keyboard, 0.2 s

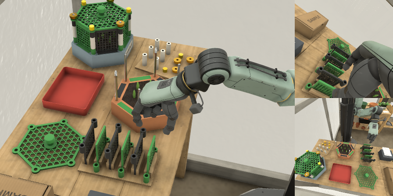R 38 848 840, -5 100 1, -95 -5 30, 37, tips 20 18 149, 20 95 150, 8 52 90, -13 48 80. Camera 1038, 2 67 75, 100 -3 0

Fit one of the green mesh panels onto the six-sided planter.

> d4 f17 e3 x12 thumb 0 5 0 index 0 -7 0
